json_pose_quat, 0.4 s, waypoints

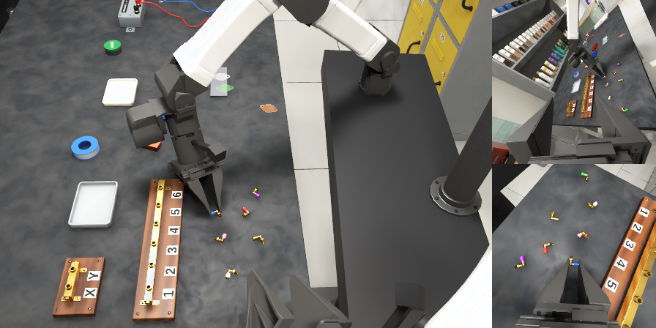R 384 26 14, -27 46 -84, 85 52 1, 16. L 276 268 215, 60 -77 -21, -66 -33 -68, 75. Camera 305 514 696, 3 -66 -75, -100 -6 1
{"right": {"position": [0.384, 0.026, 0.014], "rotation": [0.242, -0.470, -0.837, -0.140], "gripper": 0.016}, "left": {"position": [0.276, 0.268, 0.215], "rotation": [0.044, 0.520, -0.577, 0.628], "gripper": 0.075}}

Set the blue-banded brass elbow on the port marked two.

{"right": {"position": [0.398, 0.039, 0.064], "rotation": [0.158, -0.361, -0.900, -0.186], "gripper": 0.015}, "left": {"position": [0.276, 0.269, 0.215]}}
